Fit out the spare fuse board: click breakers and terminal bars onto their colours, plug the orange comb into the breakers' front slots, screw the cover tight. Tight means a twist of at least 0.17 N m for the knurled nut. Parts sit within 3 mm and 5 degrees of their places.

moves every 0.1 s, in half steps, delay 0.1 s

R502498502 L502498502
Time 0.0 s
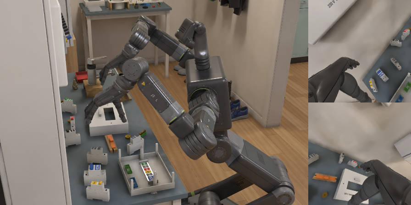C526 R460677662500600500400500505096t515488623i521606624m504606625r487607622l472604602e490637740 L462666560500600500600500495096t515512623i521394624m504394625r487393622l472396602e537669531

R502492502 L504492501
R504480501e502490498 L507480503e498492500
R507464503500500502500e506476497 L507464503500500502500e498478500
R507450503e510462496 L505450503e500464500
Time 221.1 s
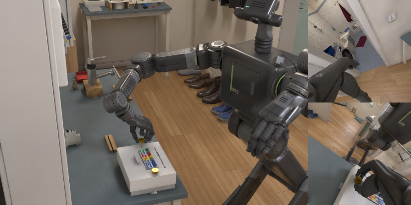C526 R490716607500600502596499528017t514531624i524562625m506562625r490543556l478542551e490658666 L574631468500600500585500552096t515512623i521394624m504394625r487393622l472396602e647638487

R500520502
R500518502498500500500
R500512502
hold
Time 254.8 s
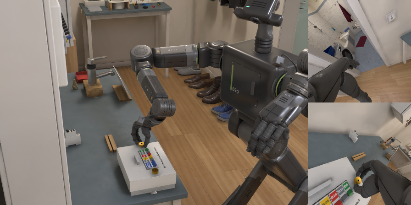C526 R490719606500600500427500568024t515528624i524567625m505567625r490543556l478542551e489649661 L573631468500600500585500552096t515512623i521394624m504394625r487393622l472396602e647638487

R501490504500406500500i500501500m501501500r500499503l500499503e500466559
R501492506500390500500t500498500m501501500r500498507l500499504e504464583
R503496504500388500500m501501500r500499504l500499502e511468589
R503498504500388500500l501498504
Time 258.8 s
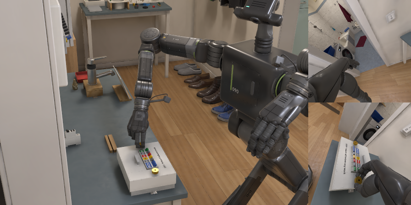C526 R490720607501600501469501405015t515531624i523562624m505562624r490541556l478541551e500644703 L574630469500600500585500552096t515512623i521394624m504394625r487393622l472396602e648638487

R498498498498570502500r500502499
R498498498498570502500e488518480
R498498500500570500500
R496498501500570500500
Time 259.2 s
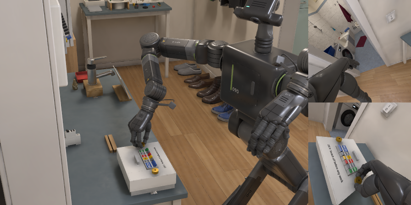C526 R490720607501600500429500430015t514531624i523562624m505562624r490543556l478542551e498649700 L574630469500600500585500552096t515512623i521394624m504394625r487393622l472396602e648638487

R496498501500572500500
R496498501500554502500
R496498501502528502500
hold
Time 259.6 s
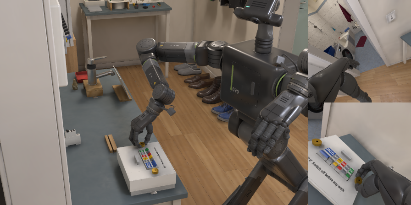C526 R490720606500600500409500458015t512531623i524561624m505563624r490543556l478542551e495652693 L574631468500600500585500552096t515512623i521394624m504394625r487393622l472396602e648638487

hold
R496498503500504500500t509536483m500483492
R496498503500516500500
R496498503500530500500
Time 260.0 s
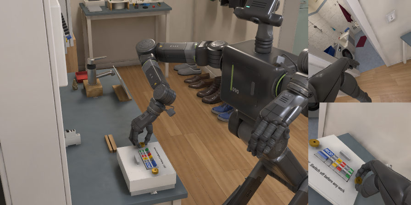C526 R490720606500600500407500463015t512532623i524561624m505563624r490543556l478542551e494653691 L574630468500600500585500552096t515512623i521394624m504394625r487393622l472396602e647638487

R494498503502540500500e487504462
R496498503502542500500
R496498503502542500500t511536483i497486495m500482491
R497498505500538500500
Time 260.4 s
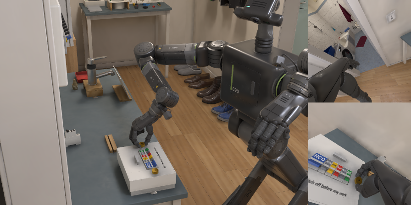C526 R490720606500600500401500486015t510532623i524561624m505563624r490543556l478542551e493654685 L574631468500600500585500552096t515512623i521394624m504394625r487393622l472396602e648638487

R497498505500526500500
Rt514534483m498484492
hold
Rt514533484m499486493
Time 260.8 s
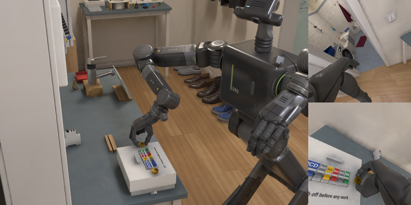C526 R490720607500600500400500500014t510532623i524562625m505561623r490543556l478542551e492656681 L574630468500600500585500552096t515512623i521394624m504394625r487393622l472396602e648638487

hold
R496498501500508500500
R498498498500522500500
R498498498500534500500t514534485i497484494
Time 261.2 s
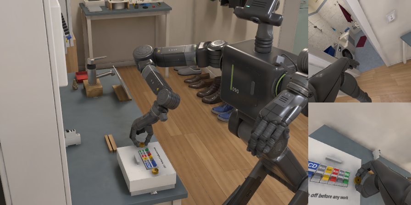C526 R490720607500600500400500507015t511532623i524562625m507561623r490543556l478542551e492656680 L574630469500600500585500552096t515512623i521394624m504394625r487393622l472396602e648638487

R498498498502538500500e494508463
R498498498502530500500
R498498498500516500500t515533485m498487494
hold
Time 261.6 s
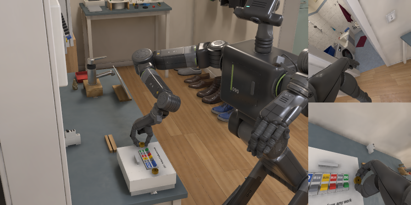C526 R490720607500600500403500525016t515531624i523562625m507561624r490543556l478542551e491658674 L574631468500600500585500552096t515512623i521394624m504394625r487393622l472396602e648638487

Rt512533485i498486494
hold
R496498503502504500500t510535483i498484494
R496498503502516500500t510536482m500485493
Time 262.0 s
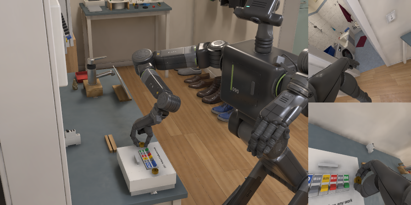C526 R490720607500600500403500526016t517531624i524562624m506561624r490543556l478542551e491658674 L574631468500600500585500552096t515512623i521394624m504394625r487393622l472396602e648638487

R498498502500528500500
R496498501500534500500t509537482i497483494e495498472
R496498501500534498500e495486468
R496498503500524498500
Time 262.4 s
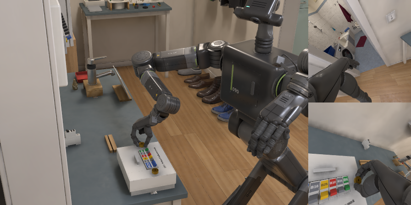C526 R490720607500600500409500542016t515531624i524561625m507562624r490543556l478542551e491659671 L574631468500600500585500552096t515512623i521394624m504394625r487393622l472396602e648638487

Rt511535484i496485494
Rt512533485i496486494m498485493
Rt512532486
Rt512531486i497487495m499486494
